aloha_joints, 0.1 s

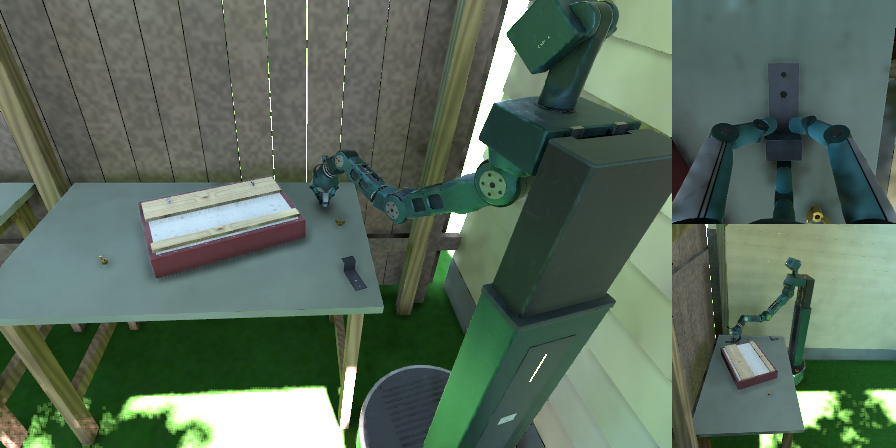R joints -20 45 60 13 -56 146, 685 216 23, 27 -6 -96, -67 -73 -14, 20, tips 0 -19 152, 14 8 153, -18 10 152. Torso joints 568. Base. Camera -496 590 819, 76 -27 -59, -31 -95 5
[-0.346, 0.780, 1.041, 0.219, -0.981, 2.548, 0.14, 0.000, -0.019, 0.152, 0.014, 0.008, 0.153, -0.018, 0.010, 0.152, 0.568, 0.000, 0.000, 0.000]

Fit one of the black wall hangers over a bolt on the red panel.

[-0.346, 0.780, 1.042, 0.219, -0.981, 2.548, 0.08, 0.000, -0.014, 0.152, 0.009, 0.005, 0.153, -0.014, 0.008, 0.152, 0.568, 0.000, 0.000, 0.000]
